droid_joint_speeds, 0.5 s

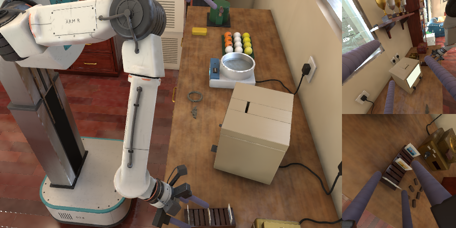R joints 108 3 -37 108 152 -71 -32, 593 -484 69, 67 9 -74, 73 10 68, 80. L joints 143 59 37 129 94 -17 13, 588 56 495, 52 -85 -7, -85 -51 -12, 116. Torso joints 821. Camera 567 -869 867, -7 70 -71, 99 10 0

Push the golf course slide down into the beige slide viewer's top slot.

[-0.02, 0.01, 0.01, -0.03, 0.00, 0.01, 0.00, 0.52, 0.00, 0.00, 0.00, 0.00, 0.00, 0.00, 0.00, 0.00, 0.000]
